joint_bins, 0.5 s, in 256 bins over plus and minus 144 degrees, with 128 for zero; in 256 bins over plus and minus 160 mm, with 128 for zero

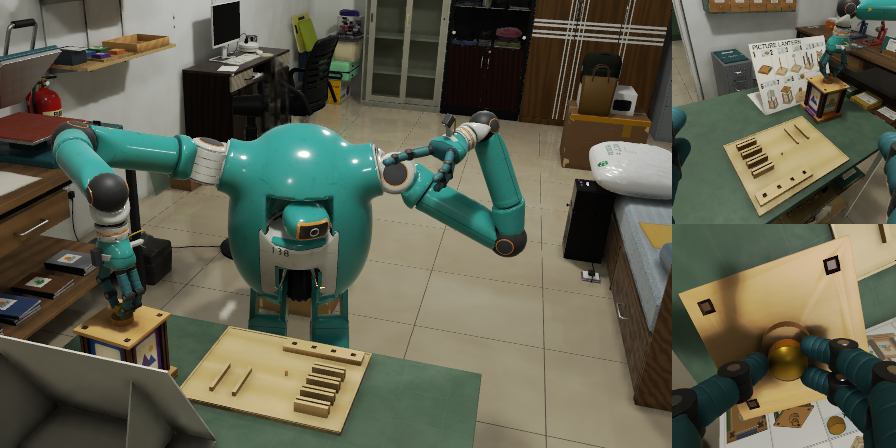R joints 111 84 -89 96 -73 86 163, 495 -341 196, 1 1 -100, 62 78 1, 21, tips 0 -19 145, 12 19 146, -12 19 146. L joints 34 60 62 142 -60 89 -71, 279 247 414, 59 -75 -29, -78 -62 3, 126, tips 0 75 145, 12 -74 147, -12 -74 147. Torso joints 452. Base. Camera 1618 30 873, -91 4 -40, 2 100 4

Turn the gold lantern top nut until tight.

127 128 129 128 128 128 117 51 128 126 128 128 130 128 128 130 128 128 128 128 128 128 128 128 255 128 128 128 128 128 128 128 128 128 128 128 128 128
